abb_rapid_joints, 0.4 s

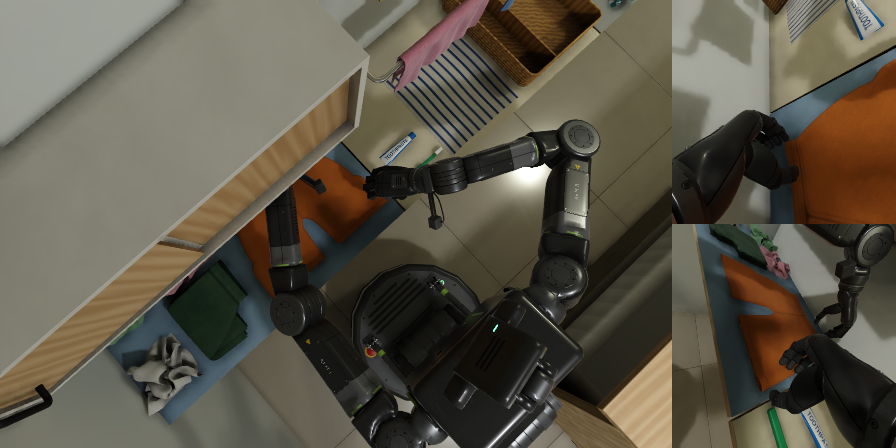R joints 73 59 -66 129 -117 60 -155, 442 -137 59, 6 6 -100, 72 69 8, 42, tips 15 19 125, 21 75 125, 4 75 125, -12 76 122, -27 78 109. L joints 85 0 -57 45 65 -66 -36, 686 -41 56, 19 13 -97, -37 93 6, 41, tips 15 -19 125, 21 -75 125, 4 -75 125, -12 -76 122, -28 -78 109. Torso joints 187. Base. Camera 373 100 1179, 9 -8 -99, -68 -73 0
T_ROB_R: MoveAbsJ [72.7,59.2,-66.3,128.6,-116.9,60.2,-154.8], vmax, fine, tool0;
T_ROB_R: g_MoveTo 41.5;
T_ROB_R: Set_thumb [14.7,18.5,124.5];
T_ROB_R: Set_index [20.8,74.8,125.5];
T_ROB_R: Set_middle [4.2,75.2,125.2];
T_ROB_R: Set_ring [-12.3,76.0,121.7];
T_ROB_R: Set_little [-27.5,78.2,109.0];
T_ROB_L: MoveAbsJ [84.8,-0.2,-57.3,44.8,64.5,-66.3,-36.2], vmax, fine, tool0;
T_ROB_L: g_MoveTo 41.4;
T_ROB_L: Set_thumb [15.4,-18.8,124.5];
T_ROB_L: Set_index [20.8,-74.9,125.5];
T_ROB_L: Set_middle [4.2,-75.4,125.2];
T_ROB_L: Set_ring [-12.3,-75.8,121.6];
T_ROB_L: Set_little [-27.5,-78.1,109.1];
Set_torso [186.9];
Set_base [0.0,0.0,0.0];

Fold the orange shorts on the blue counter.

T_ROB_R: MoveAbsJ [72.2,59.5,-66.4,128.6,-116.6,59.0,-155.9], vmax, fine, tool0;
T_ROB_R: g_MoveTo 42.1;
T_ROB_R: Set_thumb [14.3,18.1,124.5];
T_ROB_R: Set_index [20.8,75.3,125.5];
T_ROB_R: Set_middle [4.2,75.9,125.3];
T_ROB_R: Set_ring [-12.3,76.6,121.6];
T_ROB_R: Set_little [-27.4,78.0,109.0];
T_ROB_L: MoveAbsJ [86.6,-2.8,-58.9,39.3,67.1,-64.0,-40.6], vmax, fine, tool0;
T_ROB_L: g_MoveTo 41.5;
T_ROB_L: Set_index [20.8,-75.3,125.5];
T_ROB_L: Set_middle [4.2,-75.0,125.2];
T_ROB_L: Set_ring [-12.3,-75.6,121.6];
T_ROB_L: Set_little [-27.5,-78.0,109.1];
